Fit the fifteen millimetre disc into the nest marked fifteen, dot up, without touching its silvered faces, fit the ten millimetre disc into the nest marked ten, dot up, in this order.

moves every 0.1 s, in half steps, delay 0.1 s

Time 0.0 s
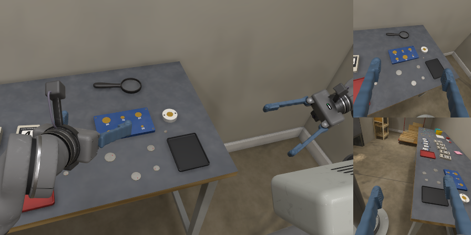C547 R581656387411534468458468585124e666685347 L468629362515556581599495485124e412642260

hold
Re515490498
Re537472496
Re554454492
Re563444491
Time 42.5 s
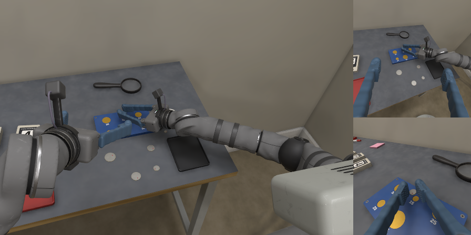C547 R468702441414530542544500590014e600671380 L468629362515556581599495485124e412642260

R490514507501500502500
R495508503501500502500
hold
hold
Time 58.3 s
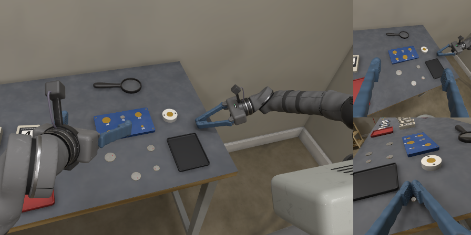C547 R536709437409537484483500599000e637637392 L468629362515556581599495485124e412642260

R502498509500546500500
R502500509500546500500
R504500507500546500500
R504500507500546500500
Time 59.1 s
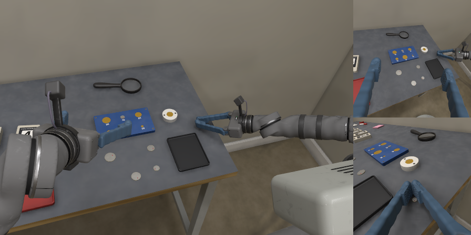C547 R537709440414538534537501593000e659649380 L468629362515556582599495485124e412642260

R509500511502548501500e498632425
R509500511502548501500e480622430
R509500513502548501500
R507500510502550501500
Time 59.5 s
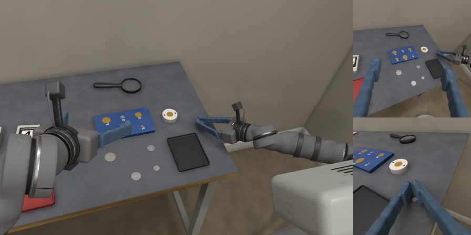C547 R537709441426538556561500579000e660669369 L468629362515556582599495485124e412642260

R506500510502550501500
R504500507502548501500
R503500505502540501500
R503500505502532501500
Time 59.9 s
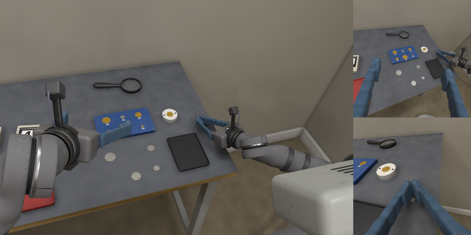C547 R539709442445538575581500559000e651685360 L468629362515556581599495485124e412642260

hold
R498500499500510500500
hold
R498500499
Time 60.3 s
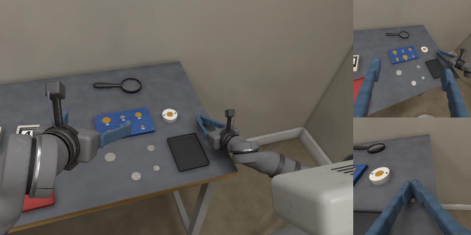C547 R540709443456537582588500547000e645691357 L468629362515556581599495485124e412642260

hold
hold
R498502499
R499504498
R499506498
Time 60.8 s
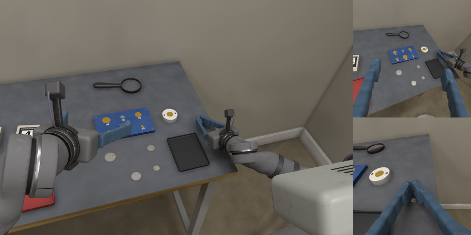C547 R539709443457538582589500546000e644691357 L468629362515556581599495485124e412642260

R501508498
R500508500
hold
R500504500
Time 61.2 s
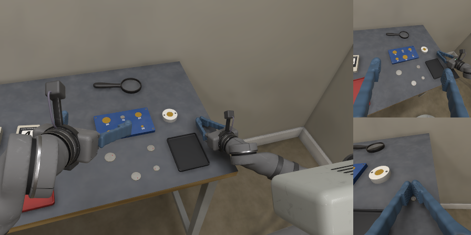C547 R539710443457537582589500546000e644692356 L468629362515556581599495485124e412642260

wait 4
R501504498
R503504497
R505504491
R508504488
R508504486
R509504484
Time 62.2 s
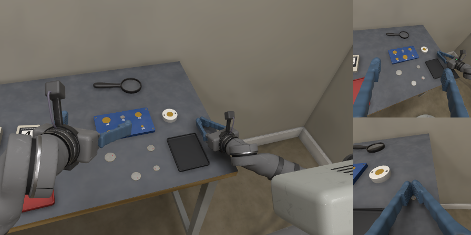C547 R540710442457537582589500546000e645692356 L468629362515556581599495485124e412642260

R509504484
R509504482
R509504484
R507504483
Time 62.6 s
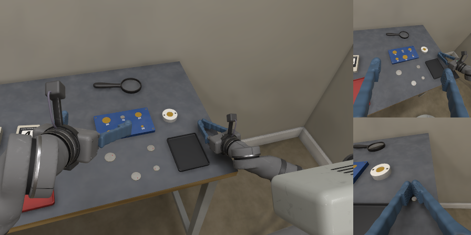C547 R541710439457537582589500546000e646692354 L468629362515556581599495485124e412642260

R507504483
R509504484
R509504484
R509504484
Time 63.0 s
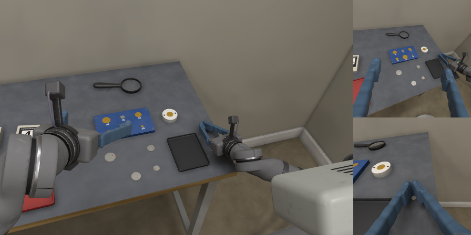C547 R542710437457537582589500546000e648692353 L468629362515556581599495485124e412642260

R509504484
R509504482
R509504484
R509504484
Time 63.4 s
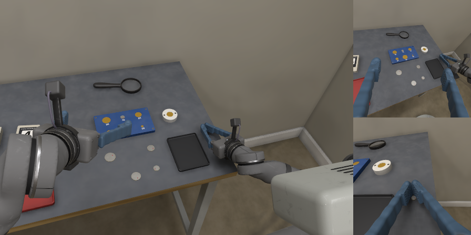C547 R543710435457537582589500546000e649693351 L468629362515556581599495485124e412642260

R506504485
R507504481
R507504483
R509504484
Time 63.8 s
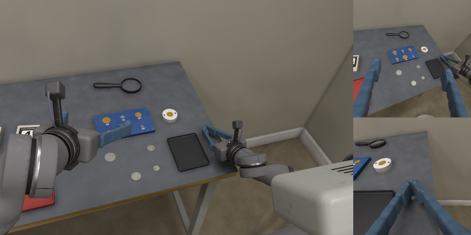C547 R545710432457537582589500546000e651693350 L468629362515556581599495485124e412642260

R509504484
R508504486
R509504484
R507504483
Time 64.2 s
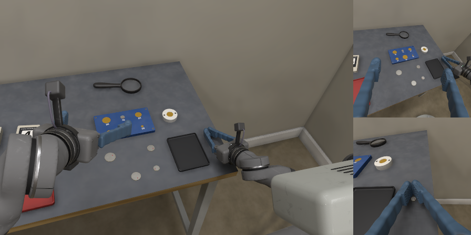C547 R546710430457538582589500546000e653693349 L468629362515556581599495485124e412642260

R507504483
R507504481
R509504484
R509504484
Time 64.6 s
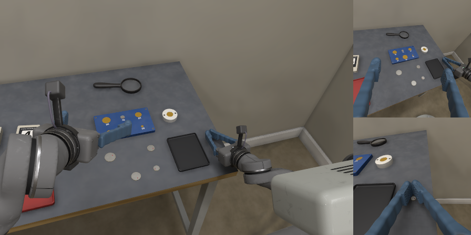C547 R547710428457537582589500546000e654693347 L468629362515556581599495485124e412642260

R509504482
R509504484
R507504483
R507504483
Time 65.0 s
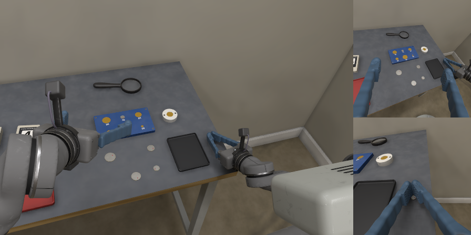C547 R548710425457537582589500546000e656693346 L468629362515556581599495485124e412642260

R509504482
R509504482
R509504484
R506504485
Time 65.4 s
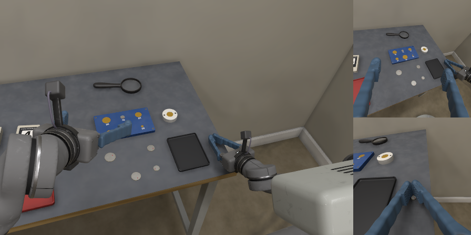C547 R550710423457537582589500546000e657693344 L468629362515556581599495485124e412642260

R506504487
R505504489
hold
hold
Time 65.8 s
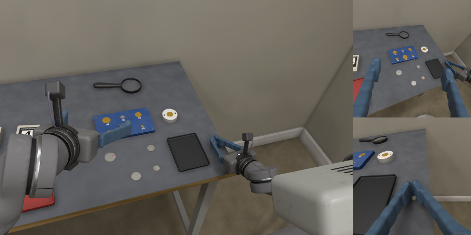C547 R551710421457537582589500546000e659693343 L468629362515556581599495485124e412642260

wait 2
R501504496
R504504495
R505504491
R508504488
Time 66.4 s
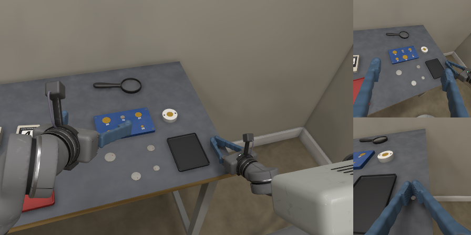C547 R551710420457537582589500546000e659693343 L468629362515556581599495485124e412642260

R509504484
R509504484
R509504482
R509504484
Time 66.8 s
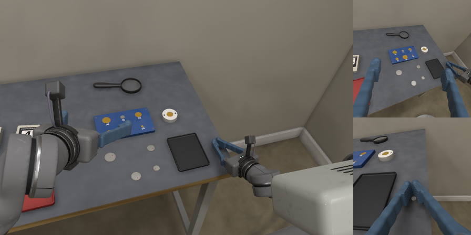C547 R552710419457537582589500546000e660692342 L468629362515556581599495485124e412642260

R509504484
R509504484
R507504483
R507504481
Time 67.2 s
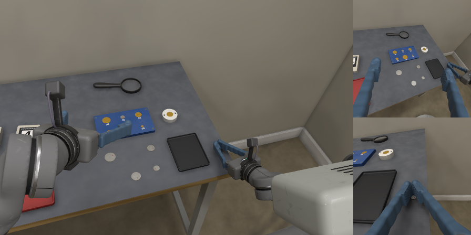C547 R554710416457537582589500546000e662692340 L468629362515556581599495485124e412642260

R507504483
R509504482
R509504484
R509504484
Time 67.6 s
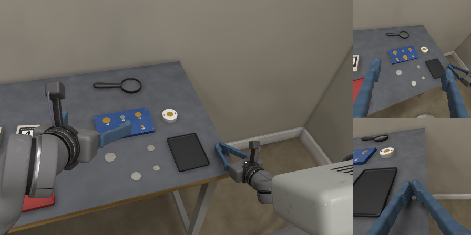C547 R555710414457537582589500546000e663692339 L468629362515556581599495485124e412642260

R508504486
R509504484
R509504484
R507504483
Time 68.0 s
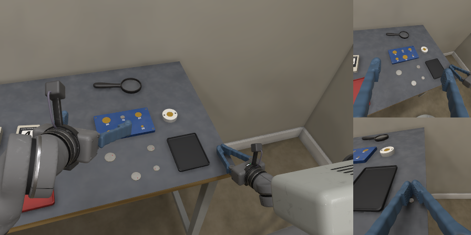C547 R556710412457537582589500546000e665692337 L468629362515556581599495485124e412642260

R507504481
R507504481
R509504484
R509504484
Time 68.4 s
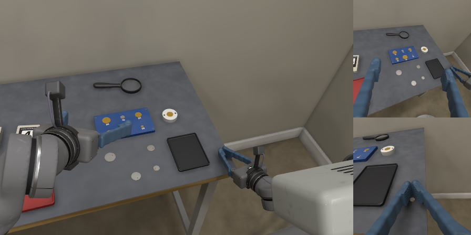C547 R557710409457536582589500546000e666691336 L468629362515556581599495485124e412642260

R509504484e508500486
R509504484
R509504484
R509504484
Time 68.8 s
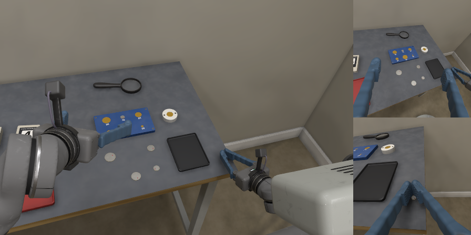C547 R558710407457537582589500546000e667691334 L468629362515556581599495485124e412642260

R507504483
R507504483
R507504483
R509504484
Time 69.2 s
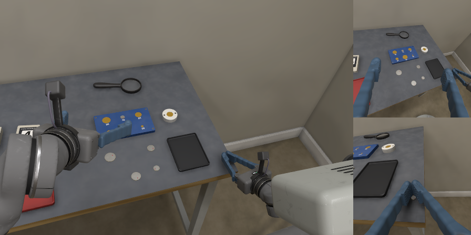C547 R559710405457537582589500546000e669691332 L468629362515556581599495485124e412642260

R509504482
R509504482
R509504484
R508504486
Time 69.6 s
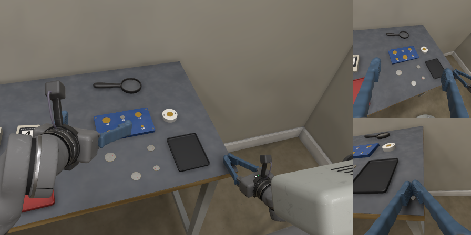C547 R561710402457537582589500546000e670690330 L468629362515556581599495485124e412642260

R509504484
R507504483
R506504485
hold
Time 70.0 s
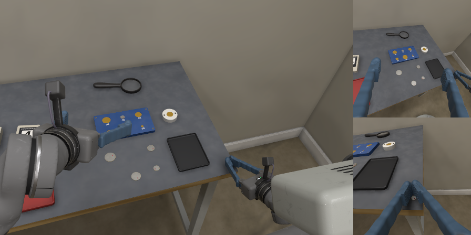C547 R562710400457537582589500546000e672690329 L468629362515556581599495485124e412642260

R505506491
hold
hold
hold
R501504498
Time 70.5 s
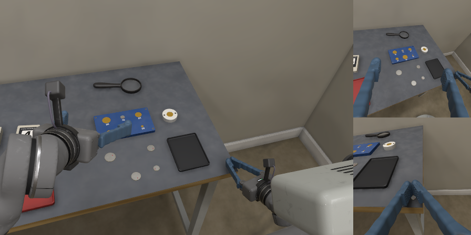C547 R562710399457537582589500546000e672689328 L468629362515556581599495485124e412642260

R500502500
R499498504498498499500
R496496505500494500500
R495494505500484500500
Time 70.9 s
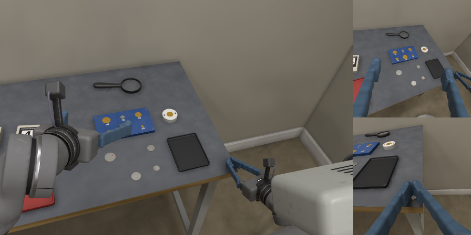C547 R562710399457537582588500547000e672689329 L468629362515556581599495485124e412642260

R494496500500472500500
R495496496500462500500
R495498495500456500500
R495498495500454500500
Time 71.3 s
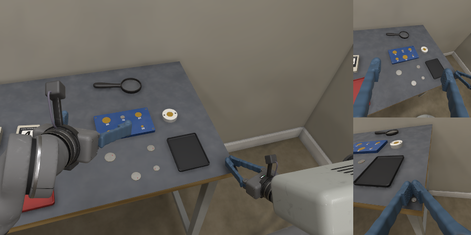C547 R561709399446537575581500558000e678681334 L468629362515556581599495485124e412642260

R493500494500452500500
R493498494500452500500
R496500493500454500500
R497498495500460500500
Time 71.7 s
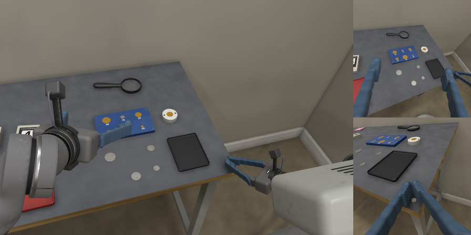C547 R560709398427537558562500578000e686666341 L468629362515556581599495485124e412642260

R497498495500470500500
R499498498500482500500
hold
hold
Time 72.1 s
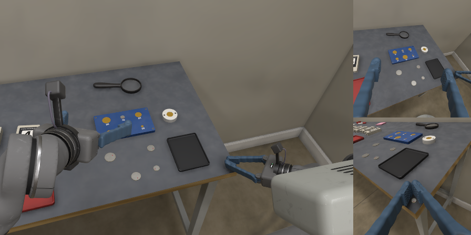C547 R560709397418537543546499589000e689657346 L468629362515556581599495485124e412642260

hold
R500502500
hold
R502506501
R502508501
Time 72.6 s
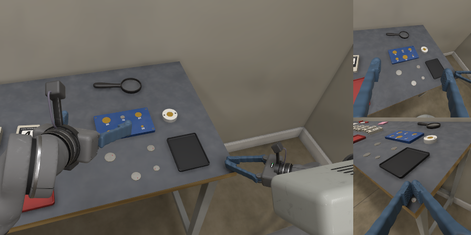C547 R560709397417537542545500589000e689657346 L468629362515556581599495485124e412642260

hold
R500506500
hold
hold
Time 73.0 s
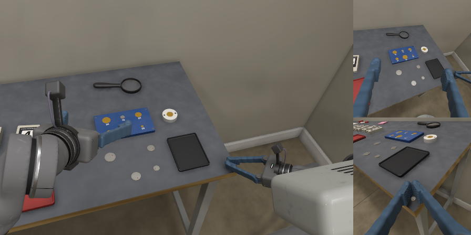C547 R560710397417537542545499590000e689657346 L468629362515556581599495485124e412642260

R500504500
hold
R502504499
hold
R507502496
R510504494498500499500
R512504493
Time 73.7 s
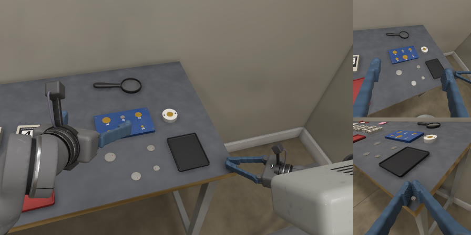C547 R560710397417537542545499589000e689658345 L468629362515556581599495485124e412642260

R510504493
R512504493
R512504495
R512504493
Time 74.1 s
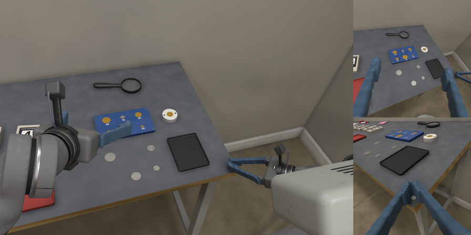C547 R562710396417537541545500590000e690657344 L468629362515556581599495485124e412642260

R512504493
R510504494
R510504494
hold
